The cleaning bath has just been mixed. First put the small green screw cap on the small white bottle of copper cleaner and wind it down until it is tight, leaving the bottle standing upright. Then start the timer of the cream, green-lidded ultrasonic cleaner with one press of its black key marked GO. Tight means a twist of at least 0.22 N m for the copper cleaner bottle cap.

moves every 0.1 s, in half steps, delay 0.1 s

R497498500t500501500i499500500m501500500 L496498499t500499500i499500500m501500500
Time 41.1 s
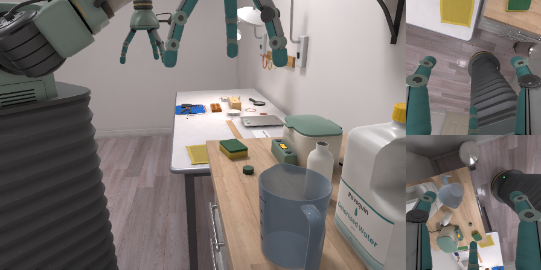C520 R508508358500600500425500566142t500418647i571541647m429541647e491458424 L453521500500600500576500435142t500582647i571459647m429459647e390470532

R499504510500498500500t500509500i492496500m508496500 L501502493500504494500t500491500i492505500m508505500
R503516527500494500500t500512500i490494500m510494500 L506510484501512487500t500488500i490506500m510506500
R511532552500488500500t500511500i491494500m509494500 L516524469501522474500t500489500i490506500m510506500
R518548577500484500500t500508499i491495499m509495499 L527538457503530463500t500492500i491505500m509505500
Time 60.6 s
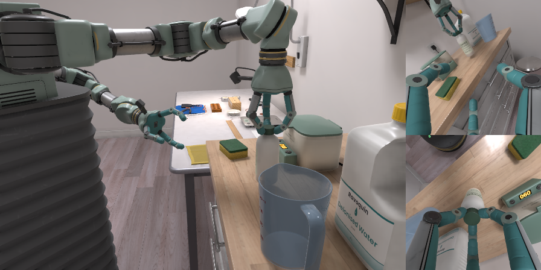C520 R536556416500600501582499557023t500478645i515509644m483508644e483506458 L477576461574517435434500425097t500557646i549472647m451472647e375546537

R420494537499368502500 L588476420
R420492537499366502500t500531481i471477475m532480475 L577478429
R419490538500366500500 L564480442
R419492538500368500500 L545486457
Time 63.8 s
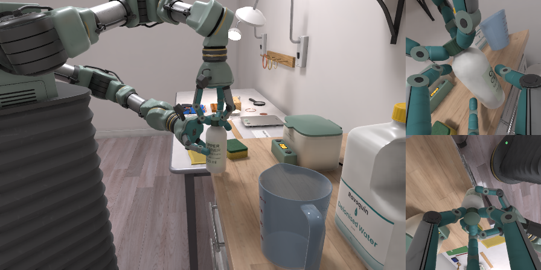C520 R506555430500600500436500576023t500478645i516508644m484508644e454481476 L508574433574518435434500425088t500552646i545474647m455474647e407543508

Lt500499500i499501500m501501500
Lt500495500i493504500m506504500
Lt500497500i497502500m503502500
Lt500489500i491506500m510505500
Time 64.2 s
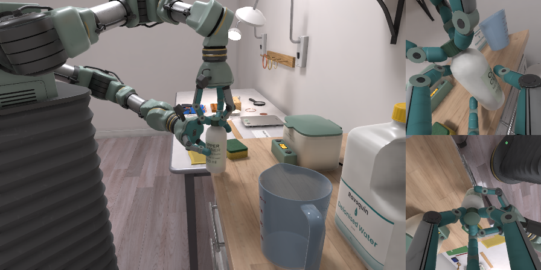C520 R506555430500600500436500576023t500478645i516508644m484508644e455481476 L508574433574518435434500425080t500549646i541476647m459476647e407544507

Lt500496500i495503500m505503500
Lt500490499i487507498m513507498
Lt500485497i482510495m518512495
Lt500483496i483511494m518513494
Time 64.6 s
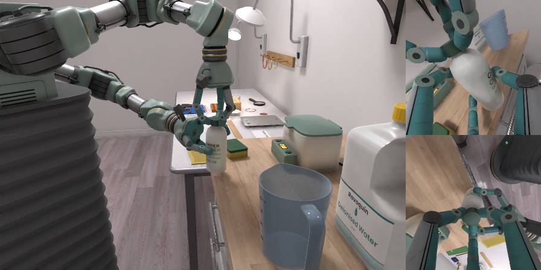C520 R506555430500600500436500576023t500478645i516508644m484508644e455481476 L508574433574518435434500425066t500545647i533480646m466479646e407544507

Lt500477494i484513494m516514494
Li489513496m511514496
Lt500479495i491514496m509515496
hold
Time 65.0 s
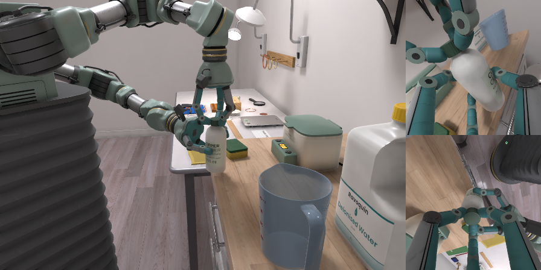C520 R506555430500600500436500576023t500478645i516508644m484508644e454481476 L508574433574518435434500425057t500544646i526481645m473480645e407544507

Li492515496m508516496
R497496500500504500500
R497496500500518500500 Li493516496m507517496
R497496500500534500500
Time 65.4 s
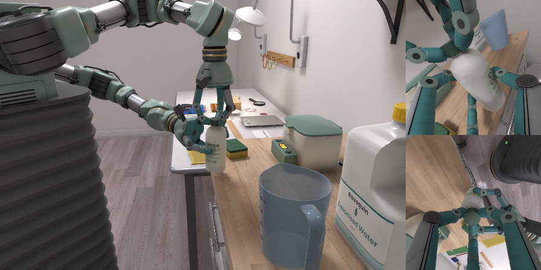C520 R506555430500600500436500577023t500478645i516508644m484508644e455481476 L508574433574518436434500425057t500544646i526482645m473481645e407544507

R497496500500548500500
R497496500498552499500 Li495516496m506516496
R497496500498554499500
R498496499500552500500 Li496516496m505517496
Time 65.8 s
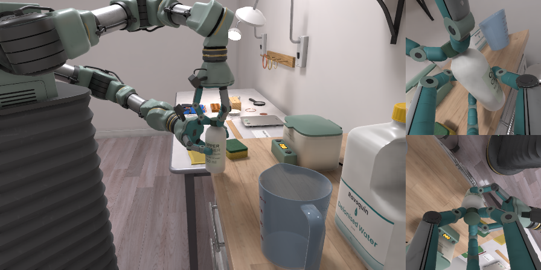C520 R506555430500600500458500591023t500478645i516508644m484508644e455485477 L508574433574518435434500425057t500545647i526482645m473482645e407544507

R498496499500554500500
R498494499500554500500e503520503
R498496499500554500500i468480475m528478476 Li497516496m504516496
R497496500501554498500i466481473
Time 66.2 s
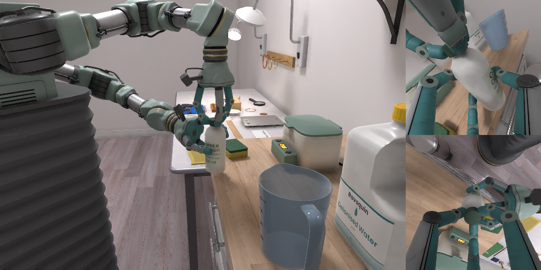C520 R506555430499600500488500599024t500478645i520505644m486509644e455489477 L508574433574518435434500425057t500545646i527483645m473482645e407543507

R497496500501554498500i464483473m525477477
R497496500501552498500
R497496500500542500500i463485473m523475477
R497496500500530500500i462487473m522473477
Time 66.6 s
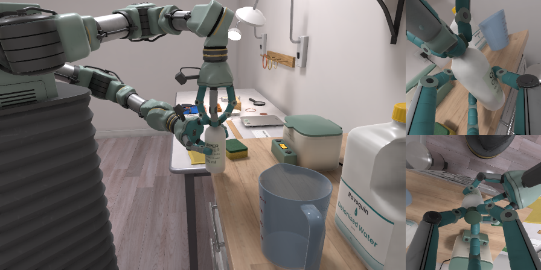C520 R506555430500600500518500598024t500478645i522503644m489511643e455492478 L508574433574518435434500425057t500546646i527484645m473482645e407543507

R497496500500522500500i461488472
R498496499500520500500
R496496499500498500500t501531481i460490472m521472477 L496496499500500500500
hold
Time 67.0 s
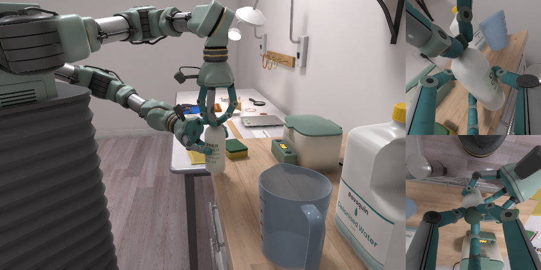C520 R507555430499600500531500595024t500478645i522502644m489511643e455494478 L508574433574518435434500425057t500546646i527483645m473482645e407543507

Rt501531481i459491472m520471477
hold
Rt501531481m521470476
Rt501528484i462491475m519471479
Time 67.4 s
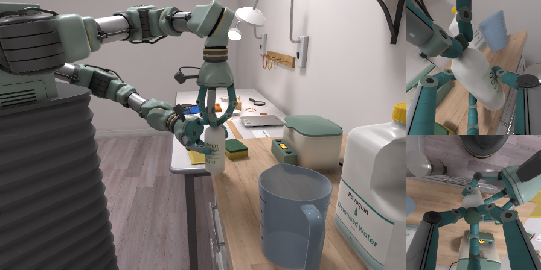C520 R506555430499600500526500597024t500478645i521504645m488510644e455493478 L508574433573518434433500426057t500546646i527483645m473482645e408542507

Rt501524487i466495481m512473484 Li497514497m503515497
Rt501521490i470498485m508474488 Lt500483497i495506498m505507498
R497496500t501518492i473499487m507477490 Lt500494499i499504499m501504499
Rt501516493i476499489m508480491 Lt500501500i501501500m499500500
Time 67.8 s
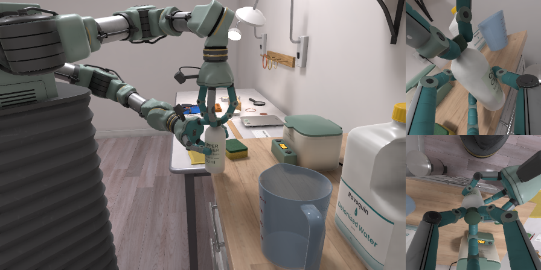C520 R506555430499600500526500597024t500478645i519507645m483508645e455493478 L508574432573518434433500426058t500545646i527482646m472481646e408542507

Rt501515493i479498490m511485491 Lt500503500i503501500m498500500
Rt501514494i489492495m517493491 Lt500505500i504500500m497498500
Rt501512495i495489497m520497491 Lt500506500i504499499m496497500
Rt501512495i496489497m520498492 Lt500510501i517493500m486493501
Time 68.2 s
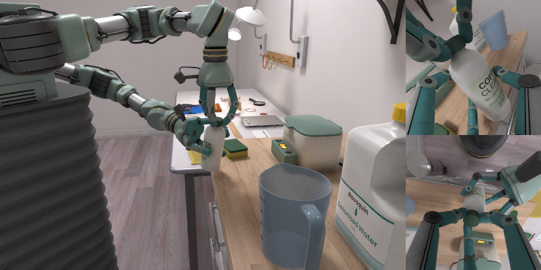C520 R506555431499600500527500596025t500479644i510514643m476501646e455493478 L508574433574518435434500425064t500548646i529480646m470481646e408543507

Rt501512495i494489495 Lt500506501i520492500m486494501
Rt501511495i491489493m517496492 Lt500501500i520492500
Rt501511495 Lt500497500i506497500
R498494499 L494496500t500502500i503498500m493496500
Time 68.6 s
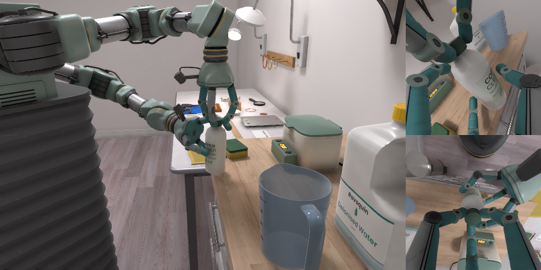C520 R506555430499600500527500596025t500479645i516511645m480506645e455494478 L508574433574518435434500425091t500554647i549472646m457475647e407543507

R504494493500500497500 L489494506t500503500i500499500
R513494485500498497500t501510496m515495493 L480492514
R527496475500494497500 L469490523
R539496468501486498500 L458486533
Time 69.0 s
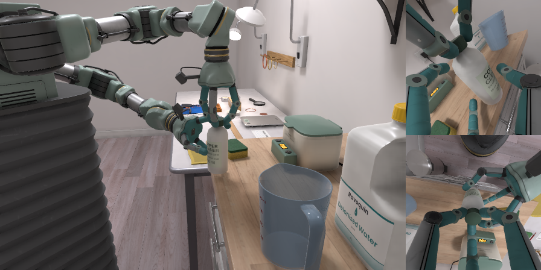C520 R508555429500600500526500596025t500479645i517510645m481507645e456494477 L506574434574518435434500425097t500556647i549471646m451472647e407543509

R553496461500476500500 L448484542498498499500
R565496456500470500500 L437480551
R579496452498466499500m515496493 L423478561
R590498451500464497500 L415476567
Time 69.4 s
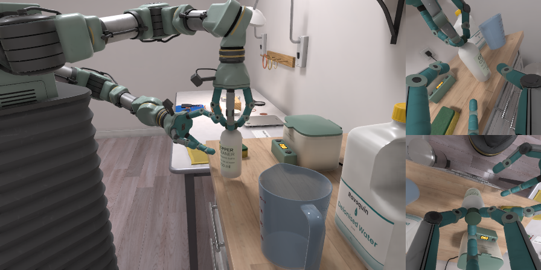C520 R518555423500600500513500599025t500479645i518510645m482507645e465492472 L498572441575518436435500424098t500557647i550471646m451471647e399546517

R597498452500462497500 L415476567
R600498455501462498500t501510496e583496426 L423478561
R603498455500462500500e578496422 L441482547
R603498457500464500500e574496418 L455486533500500500500
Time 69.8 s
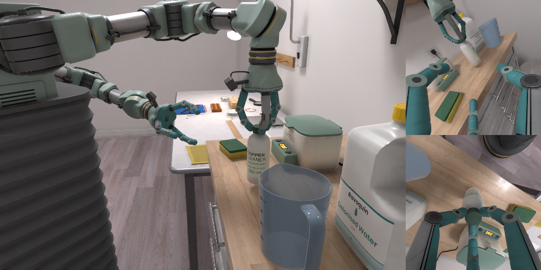C520 R534556415500600500491500600025t500479645i518510645m482509645e479491462 L485568453575517436435500424098t500557647i550471646m451471647e386547530

R599498459500464497500 L474492517
R592498461500464497500 L485494508
R581498465500464497500t501509496i485491492m514496493
R572500470500464497500
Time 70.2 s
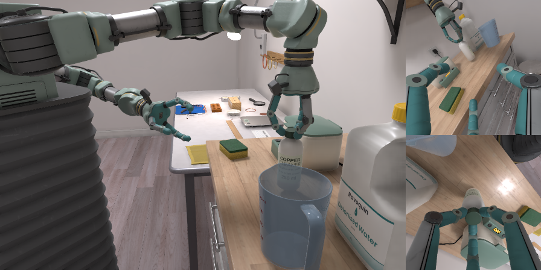C520 R552556408500600500470500595025t500479645i518510645m483509645e491491448 L481567456575518436435500424098t500557647i550471646m451471647e381546534

R559506475500464497500
R548510478500464497500
R534514485500468500500
R523516488500474500500
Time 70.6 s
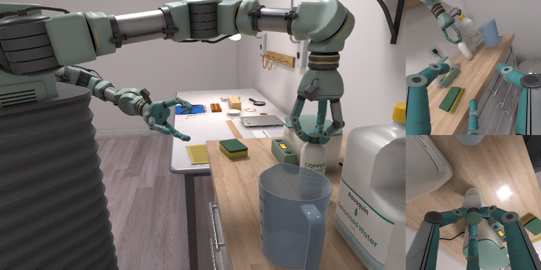C520 R562558404500600500451500587025t500479645i519510645m483509645e498492436 L481567456575518436435500424098t500557647i550471646m451471647e380545534

R511516494
R504514495
Rt501509496i484492492m514497494
hold
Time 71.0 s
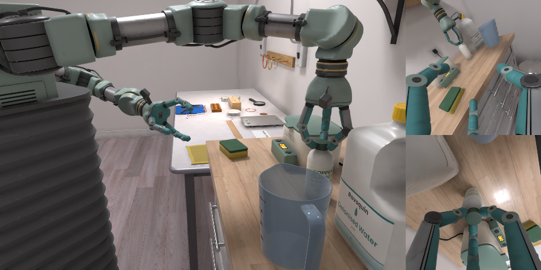C520 R565562403500600500443500582025t500479645i519510645m483509645e501495432 L481567456575518436435500424098t500557647i550471646m451471647e380545534

hold
hold
hold
hold
